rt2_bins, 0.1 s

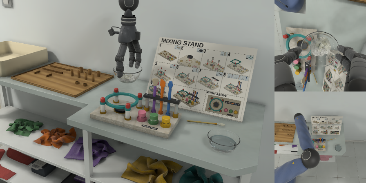R 818 -319 165, 1 0 -100, 91 42 0, 112, tips 0 -71 176, 15 63 178, -15 63 178. Base. Camera 133 -1138 518, 62 68 -40, 75 -66 3

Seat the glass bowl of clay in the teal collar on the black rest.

0 114 115 130 128 128 128 93 128 128 128 128 128 128 128 128 128 128 128 128
